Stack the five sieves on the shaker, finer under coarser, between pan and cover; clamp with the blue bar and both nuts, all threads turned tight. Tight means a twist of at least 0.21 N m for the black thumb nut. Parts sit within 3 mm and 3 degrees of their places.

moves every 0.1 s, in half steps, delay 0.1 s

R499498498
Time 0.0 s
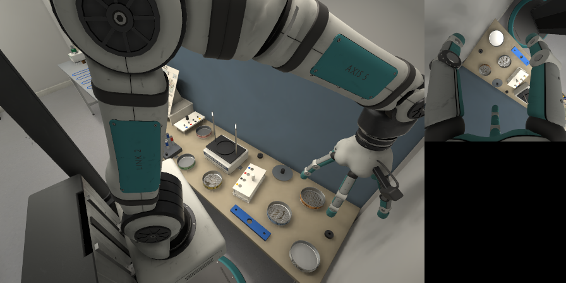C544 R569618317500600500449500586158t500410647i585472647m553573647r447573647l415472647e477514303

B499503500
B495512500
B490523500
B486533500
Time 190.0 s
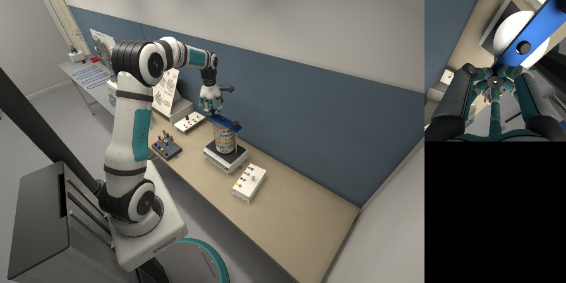C544 R487653457500600500407500463029t500479646i519493647m514518647r487520647l478493647e449553370

R499498498502606499500
R499498498500608500500m481479483l526509483
R499496498500608500500
R499496498500606500500i476510483
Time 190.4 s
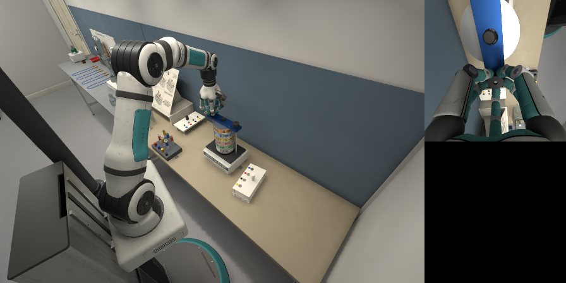C544 R487654457500600500413500549026t500481645i518493646m515516646r489518646l481494646e449553370

R500496500500606500500r514476483l526508483
R500496500500608500500
R502496499502608499500
R502498499502606499500
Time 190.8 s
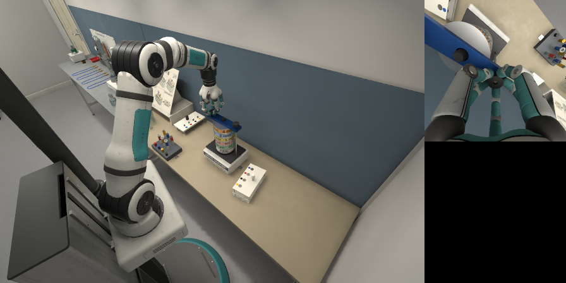C544 R487654457500600499464500593026t500481646i518493646m515516646r489518646l481493646e449553370

R502496499500606500500
R502496499500608500500i476511483m480481483l526509483
R502498499499608498500
R504496498501606497500
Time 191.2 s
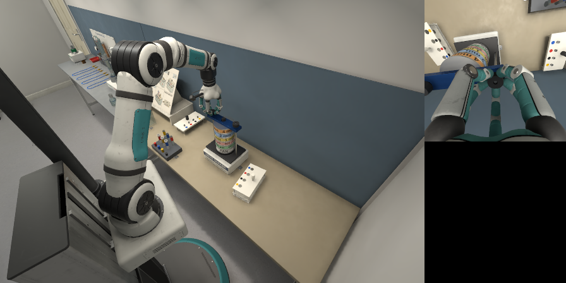C544 R487654457499600500541501591026t500481646i518492646m515516646r489518646l481493646e449553370

R504496498502606499500
R504496498502608499500
R504496498500608500500i477513484
R504498498500608500500
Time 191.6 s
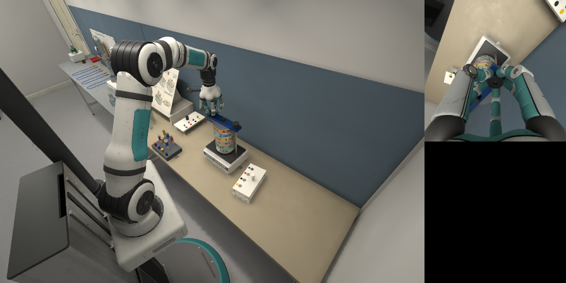C544 R487654457500600500593500536026t500481646i518492646m514516646r489518646l480494646e449553370

R504498498502602499500
R503496496501572497500
R503496496499538498500t501517490m480481484r512475484l527507483
R504496495500514500500t501517490i478515484l527506483
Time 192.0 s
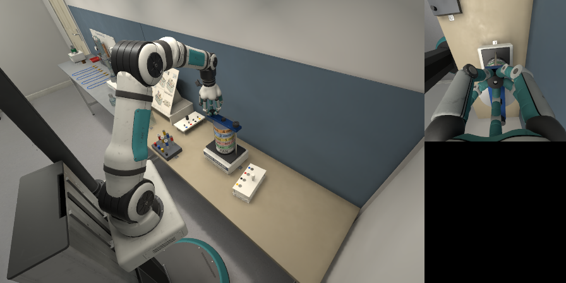C544 R487654457500600500595500469026t500481646i518492646m514516646r490519646l480495646e449553370

hold
hold
R503496496500512500500
R503496496500528500500
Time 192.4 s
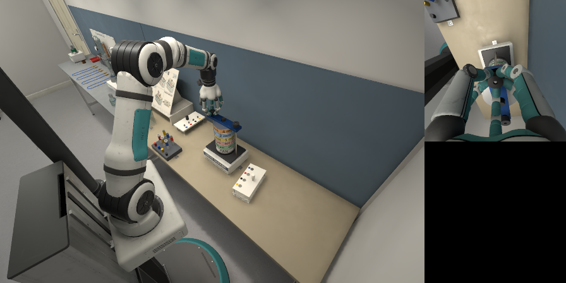C544 R487654457500600500593500463026t500481646i518492646m514516646r489519646l480494646e449553370

R503496496499550498500t501517490i479516484m479482484r511474484l527505483
R503498496501566497500
R503498496502556499500
R504496495500532500500
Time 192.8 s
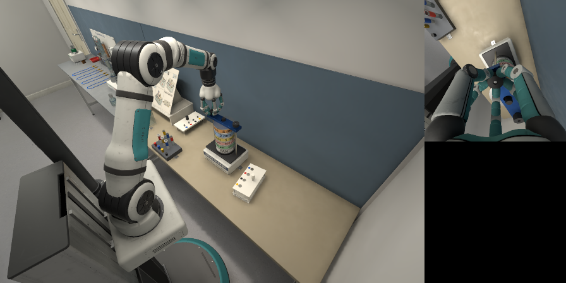C544 R487654457500600500576500435026t500481646i518492646m514516646r489519646l480494646e449553370

R504496495500514500500
Rt501517490i479517484r510474483
hold
hold
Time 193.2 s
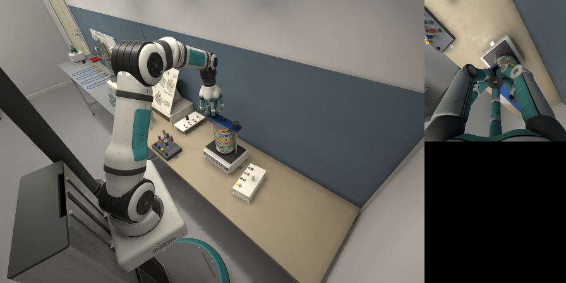C544 R487654457500600500566500425026t500481646i518492646m514516646r489518646l480494646e449553370

R503496496499514498500
R503496496499528498500
R502498495500550500500
R502498495500566500500
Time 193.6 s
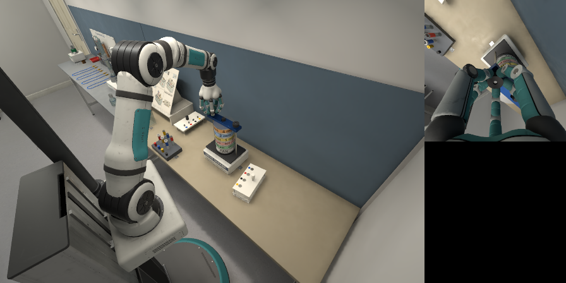C544 R487654457500600500559500419026t500481646i518492646m514516646r489518646l480494646e449553370

R502496495500556500500t501517490i480518484r510473483l528504483
R502496495500534500500t501517490
R502498495500516500500t501517490m479482484
Rt501517490
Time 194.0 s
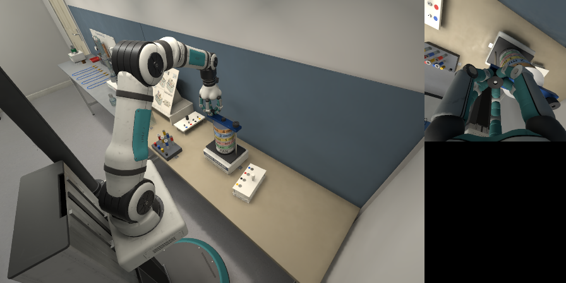C544 R487654457499600500525500403026t500481646i518492646m514516646r489518646l480494646e449553370

Rt501517490
Rt501517490i480519484
R502496495499504498500t501517490
R502496495499514498500t501517489
R502498495500526500500t501517489
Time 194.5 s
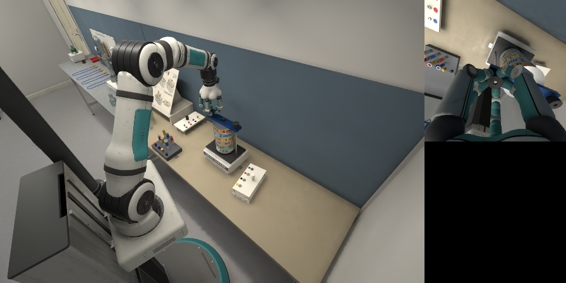C544 R487654457500600500524500403026t500481646i518493646m514516646r489518646l480494646e449553370

R502498495500550500500t501517490r509472482
R502496495500568500500t501517490
R502496495500556500500t502517490
R502496495500534500500t502517490i481520484m479483484l528503483
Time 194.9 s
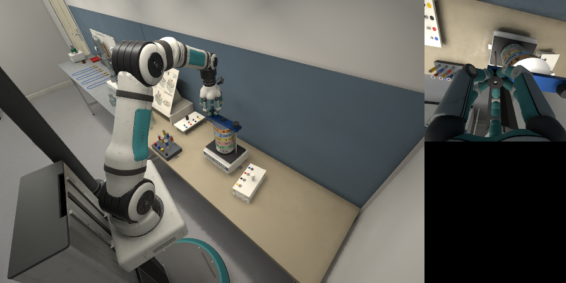C544 R487654457500600500493500400026t500481645i518493646m514516646r489518646l480494646e449553370

R502496495500518500500t502517490
Rt502517490
Rt502517490
Rt502517490m478483484
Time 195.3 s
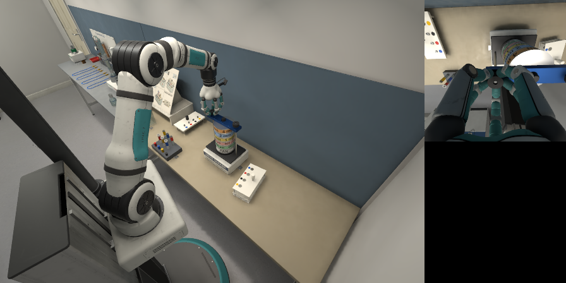C544 R487654457499600500478500402026t500481645i518492646m514516646r489519646l480494646e449553370

Rt501513493i483513488m483486489r510480487l522503488
Rt500504498i495505497m494495497r502492497l508501497
R500496496502502499500t500499500i501500500m500501500r499500500l500499500
R502498495502500499500r499500500
R500498496499496498500i501501500m500501500r499500500l500499500
R500498496499490498500t500500499l500500499
R500498496500478500500t500498500i503500500m502502500r498502500l498499499
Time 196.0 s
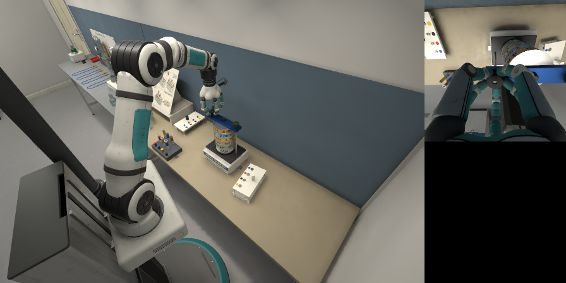C544 R487654457500600500479500402030t500478646i520491647m515517647r488520647l478493647e449553370

R500498496500446500500t500494500i507499500m503505500r496503500l495498499
R500498496500416500500t500493500m502505500r496503499l495498499
R499498498500404500500t500495501i505500500m500504500
R499498498500402500500t500499501i502500500r499500500l499500500
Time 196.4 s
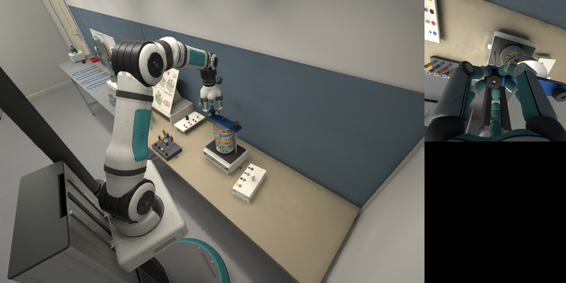C544 R488654457500600500526500403040t500472646i526491647m517521647r485523647l474491646e449553370

R498498496500400500500
R498498496500400500500
R498496496500400500500
R499498498500400500500
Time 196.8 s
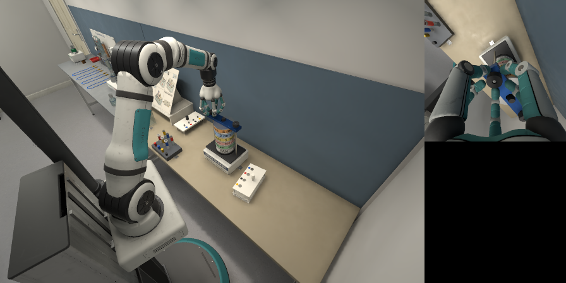C544 R487654457500600500584500446040t500472647i527491647m516523647r484523647l473491646e449553370

R501498497500400500500
R501498497500400500500
R498496496500400500500
R498498496498400501500
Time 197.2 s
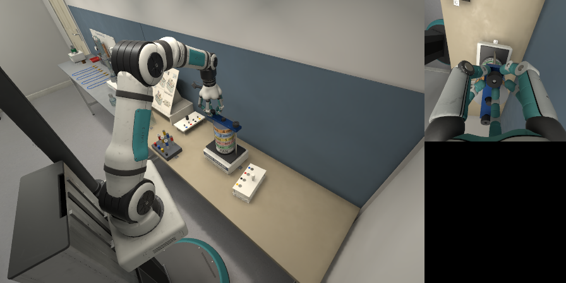C544 R488654457501600500600499508040t500472647i527491647m516523647r484523647l473491646e449553370

R498498496498400501500
R501498497501406502500
R501496497501440502500
R498498496500478500500
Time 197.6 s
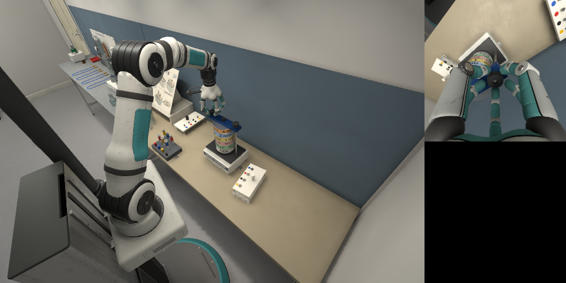C544 R487654457500600500569500572040t500472647i527491647m516523647r484523647l473491646e449553370

R498498496
hold
Rt500502500i498501500m499498500r501498500l501500500
Rt500506500i495502500m497495500r503495500l504501500
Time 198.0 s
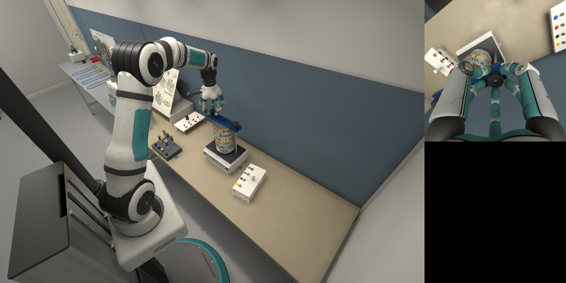C544 R487654457500600500562500578040t500472647i527491647m516523647r484523647l473491646e449553370

R499498498500502500500t500506500i492503500m495493500r505493500l508502500
Rt500505500i495502500m497496500r503495500l510503500
R498498496500502500500t500501500i499500500m496495500r503495500l505502500
Rt500502499i497501498m498498499r501498499l501501499
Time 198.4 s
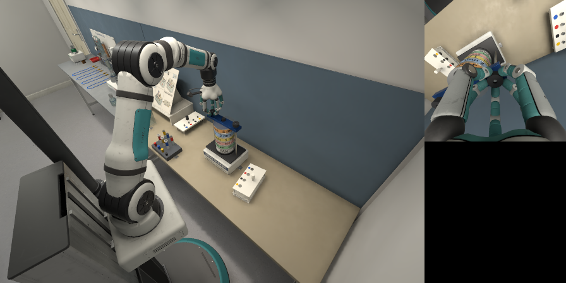C544 R487654457500600499563501578029t500477647i522493648m513518647r487518647l479493647e449553370

R501498497502502499500t500509495i486504493m492489493r507490493l510503494
Rt500516492i477508487m487482487r513482487l520506488
R500498496500504500500t500521488i472509482m484478482r516478482l525508483
R500496496500510500500t500520489i473509483r515479484
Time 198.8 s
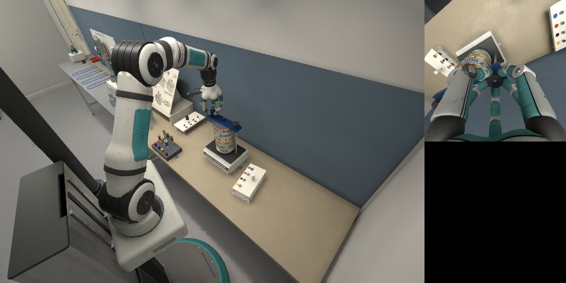C544 R487654457500600500564500577025t500479646i521494646m512516646r489516646l481493646e449553370

R501496497500520500500l524508485
R499496498500546500500r514478484
R499496498500570500500r513478484l523506485
R499496498502582499500i474511483m481481483r510477484l523504485
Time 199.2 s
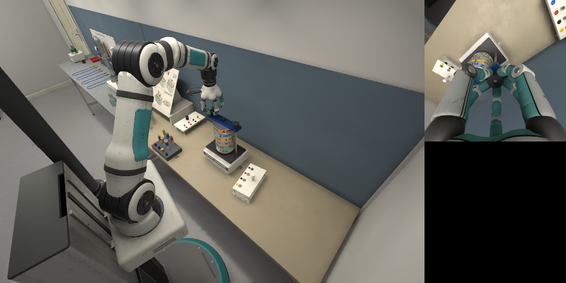C544 R487654457500600499581501559025t500478646i520491646m515514646r493518646l481497645e449553370

R499496498501580497500i476514484m478483484r507475485l524499486
R501496497500558500500i479518485m477486485r506473485l526494486
R501494497500532500500i482522485m475489485r504472485l527489486
R500494496502516499500i484524486m473491486r501471485l527486486
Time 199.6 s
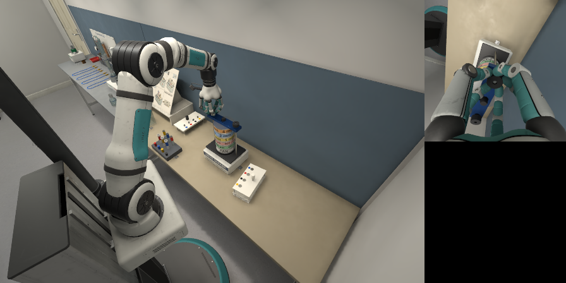C544 R487654457499600499599501516025t500478646i515485645m518509645r496519645l480503644e449553370

Ri484526486m471492486l528484486
Ri485527485m471493485r499470484l529482485
Rt501520489i485528485m470493485r499469484
Rt501515492i487521489m477493489r501475488l524488489
R500494496t500505497i495505497m493497497r501492497l508498497
R500492496t500499500i500499500m501500500r501500500l501500500
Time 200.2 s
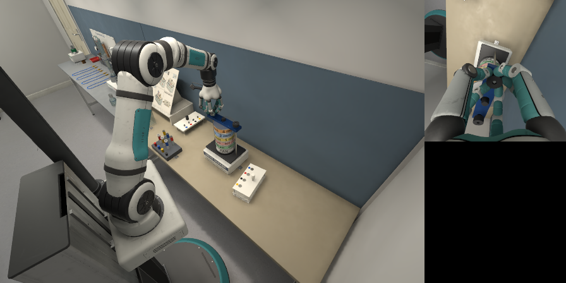C544 R487654457500600500599500513025t500478647i515487645m517510645r495519645l479502645e449553370

R500482496500502500500r500501500l500499500
R502468495500494500500i501500500m500501500l500499500
R504452491500478500500t500500499m500501499r499500499l500499499
R511446486500458500500t500498500i503500500m501503500r497502500l497498500
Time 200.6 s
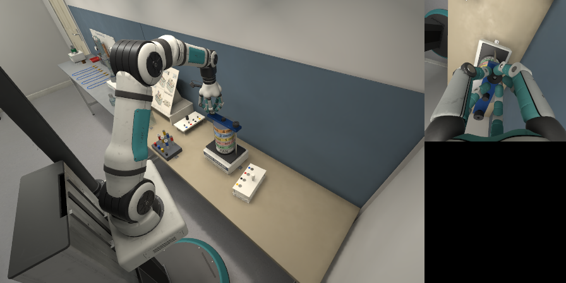C544 R488650457500600500599500516028t500476647i517485646m519510645r496520646l478502645e449552369

R520446474500436500500t500493500i509502501m502510501r491505501l494493501
R530448462500420500500t500494500i510504501m500512501r490504501l494492501
R539458453500412500500i509504501m499510501r491503501l495492501
R545468448500412500500m499506501r494501501
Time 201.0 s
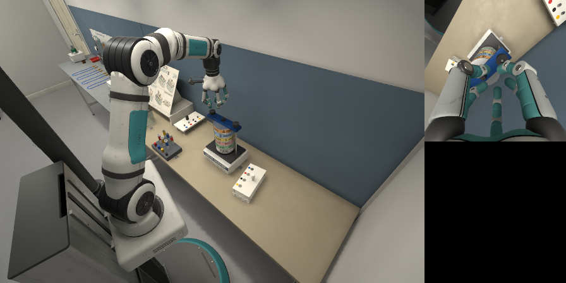C544 R493639451500600500579500562040t500471647i525488646m519519646r487524646l473495646e448549364

R549482446500410500500i503502500
R551494445500410500500m499502500r498500500l500498500
R549506446497410499500
R547516447499412498500
